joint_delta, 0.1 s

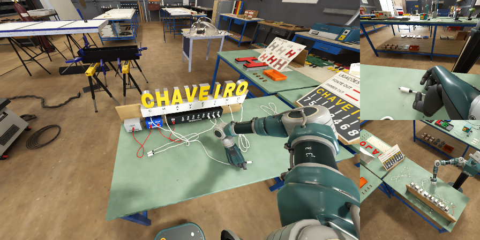R joints 84 52 -130 85 95 -93 -125, 355 -420 26, -9 -57 -82, -99 17 -1, 10, tips 17 29 106, 18 66 108, 6 43 74, -10 40 66, -22 39 60. Torso joints 764. Base. Head -11 46. Camera 133 -21 667, 68 -14 -72, -20 -98 0

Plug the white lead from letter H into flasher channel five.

R486521520493475492478500t499500499i500500500m500500500r500500500l500500500 B500500500 E500500
